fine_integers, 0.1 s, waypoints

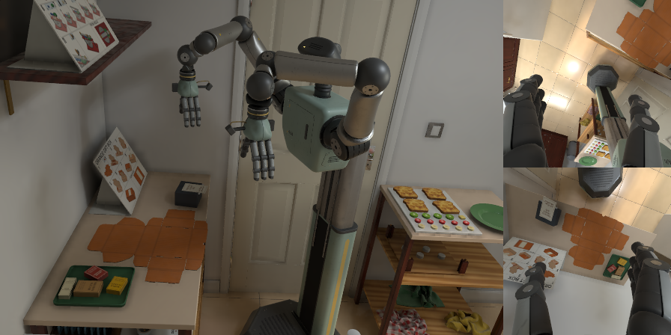R 525 -199 1385, 0 0 -100, 0 100 0, 126, tips 0 -75 145, 23 74 147, 0 74 147, -23 74 147. L 469 303 1414, 0 0 -100, 0 -100 0, 126, tips 0 76 145, 23 -74 147, 0 -74 147, -23 -74 147. Base. Camera 983 1349 1972, -39 -81 -44, -91 40 8
52488,-19935,138549,6,-31376,12,12610,0,-7530,14509,2303,7362,14674,0,7362,14674,-2303,7362,14674,46904,30325,141443,-31415,-7,49,12610,0,7575,14486,2303,-7408,14653,0,-7408,14653,-2303,-7407,14653,0,0,0

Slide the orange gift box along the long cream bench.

52461,-19961,138574,-4,-31405,13,12610,0,-7528,14510,2303,7360,14675,0,7360,14675,-2303,7360,14675,46883,30303,141477,-31417,-6,10,12610,0,7575,14486,2303,-7408,14653,0,-7407,14654,-2303,-7407,14653,2389,-577,557
